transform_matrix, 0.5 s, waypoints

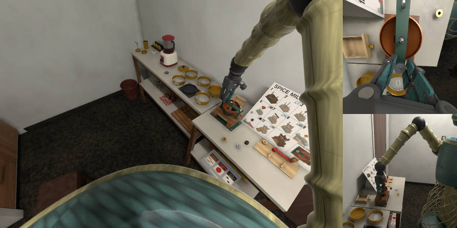R 827 -5 160, 0 0 -100, -75 67 1, 26. Camera 119 35 730, 58 28 -77, 44 -90 0
matrix: -0.667 -0.745 -0.004 0.827 -0.745 0.667 0.004 -0.005 0.000 0.006 -1.000 0.160; gripper: 0.026

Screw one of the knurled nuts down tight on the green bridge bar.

matrix: 0.393 -0.920 -0.003 0.828 -0.920 -0.393 -0.004 -0.007 0.003 0.004 -1.000 0.159; gripper: 0.037
